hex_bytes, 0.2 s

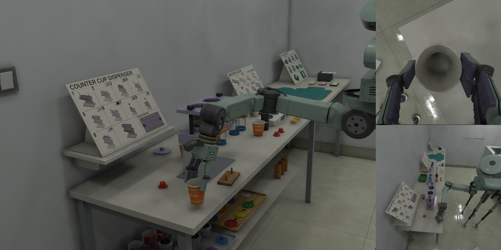R 6 582 1203, -26 95 -16, -54 0 84, 68. Base. Camera 682, -1 29 96, 100 4 0

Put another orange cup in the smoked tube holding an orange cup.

77F88A5FB8057FE7F26FE800800800
